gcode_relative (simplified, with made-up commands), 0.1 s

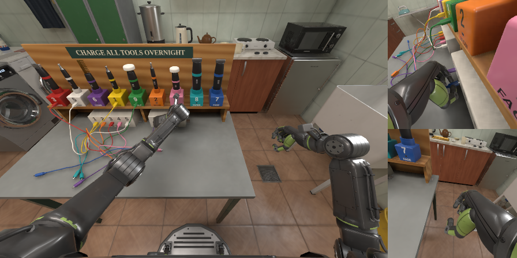R 447 -339 114, 17 43 -89, 96 -28 5, 17, tips 17 25 107, 17 69 107, 6 44 74, -10 40 66, -21 39 60. L 635 176 34, 42 7 -90, 7 -100 -4, 1, tips 18 -35 107, 18 -57 109, 6 -44 66, -10 -40 59, -21 -40 54. Base. Head 0 46. Camera 102 -2 556, 70 0 -72, 0 -100 0

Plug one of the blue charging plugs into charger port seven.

T1 G91 G1 X0.0 Y0.0 Z0.0 A0.0 B0.0 C0.0 S17.3
T2 G91 G1 X2.4 Y-0.6 Z0.8 A0.0 B-0.2 C1.4 S0.0
T2 M100 (thumb) 0.0 -1.0 -1.5
T2 M100 (index) 0.4 1.0 -1.5
T2 M100 (little) -0.4 -1.0 -1.0
